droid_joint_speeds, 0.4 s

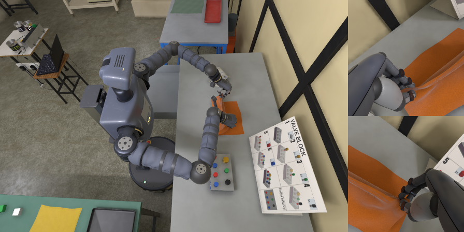R joints 85 22 -93 98 50 -71 84, 572 18 948, -1 14 -99, 100 6 -1, 0, tips 16 45 121, 24 57 125, 6 58 123, -10 43 56, -22 42 51. L joints 75 57 -80 106 61 -58 48, 579 219 949, -2 -14 -99, -99 15 0, 0, tips 16 -30 124, 22 -44 124, 4 -43 123, -10 -43 56, -22 -42 51. Torso joints 691. Base. Camera 353 -511 1919, -9 52 -85, 100 2 -10

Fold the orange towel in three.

[-0.14, -0.22, -0.08, -0.76, 0.03, 0.45, -0.39, 1.00, 0.000, 0.000, 0.000, 0.000, 0.000, 0.000, 0.000, 0.000, 0.000, 0.000, 0.000, 0.000, 0.000, 0.000, 0.000, -0.10, -0.41, -0.02, -0.78, 0.04, 0.24, -0.31, 1.00, 0.000, 0.000, 0.000, 0.000, 0.000, 0.000, 0.000, 0.000, 0.000, 0.000, 0.000, 0.000, 0.000, 0.000, 0.000, -0.001, 0.000, 0.000, 0.000]
